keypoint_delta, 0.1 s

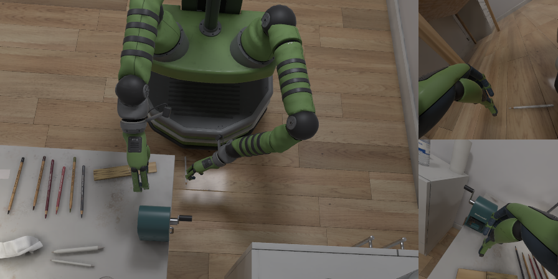R -89 1185 405, 7 97 -23, -3 -23 -97, 30, tips 15 18 147, 23 63 143, 6 63 143. L 87 1850 651, -16 99 -4, 91 16 39, 26, tips 15 -21 147, 23 -61 144, 6 -61 143. Camera 2015, 7 91 40, 100 -7 0

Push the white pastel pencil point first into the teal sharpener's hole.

R500500500499499496500501504t500500500i500500500m500500500 L485555524495501495490498514t500501500i500500500m500500500
